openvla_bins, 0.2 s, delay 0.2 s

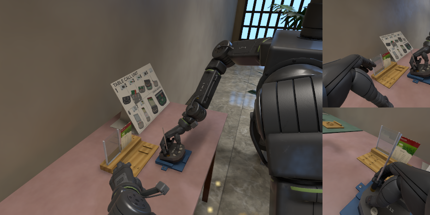R 39 188 856, -6 100 4, -99 -7 12, 32, tips 12 16 105, 20 61 105, 6 61 105, -8 33 56, -18 32 50. L -71 204 571, 22 42 88, 59 66 -46, 81, tips 13 10 103, 18 -89 104, 3 -89 105, -11 -90 102, -24 -88 86. Base. Camera 630, 0 -88 -47

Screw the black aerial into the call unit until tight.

128 128 128 128 128 128 29 129 144 124 127 124 127 127 124 126 128 128 126 128 128 128 128 128 128 128 128 128 255 128 128 128 128 128 128 128 128 128 128 128 128 128 128 128 128 128 128
